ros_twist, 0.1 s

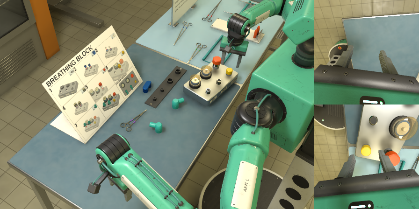R 379 -158 118, 0 0 -100, 92 38 0, 56. L 274 624 182, -1 -1 -100, 100 -8 -1, 62. Base. Camera -156 938 1158, 44 -50 -75, -75 -66 0

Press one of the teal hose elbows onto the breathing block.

right_twist: {linear: {x: 0.044, y: 0.162, z: 0.048}, angular: {x: 0.01, y: -0.01, z: 1.23}}
right_gripper: {position: 0.056}
left_twist: {linear: {x: -0.002, y: -0.003, z: 0.002}, angular: {x: 0.00, y: 0.00, z: 0.00}}
left_gripper: {position: 0.062}
cmd_vel: {linear: {x: 0.000, y: 0.000}, angular: {z: 0.00}}
